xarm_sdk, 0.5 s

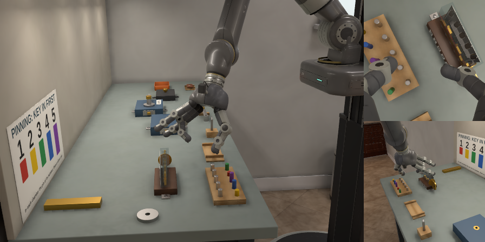R 606 240 115, 34 39 -85, 82 -57 7, 67, tips 0 -56 176, 30 124 157, 0 35 163, -30 122 160. Base. Camera 791 1256 504, -13 -95 -30, -99 14 -3
arm.set_servo_cartesian([605.5, 240.1, 115.0, 175.4, -31.1, 57.7])
arm.set_gripper_position(374)
arm.move_thumb(0.0, -55.6, 175.9)
arm.move_index(30.3, 124.5, 157.0)
arm.move_middle(0.0, 34.7, 163.3)
arm.move_ring(-30.3, 121.8, 159.6)
base.move(0.0, 0.0, 0.0)

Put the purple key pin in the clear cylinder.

arm.set_servo_cartesian([556.8, 280.7, 103.5, 176.1, -31.2, 40.9])
arm.set_gripper_position(161)
arm.move_thumb(0.0, -33.5, 158.1)
arm.move_index(30.3, 124.7, 156.7)
arm.move_middle(0.0, 17.3, 160.4)
arm.move_ring(-30.3, 124.7, 157.2)
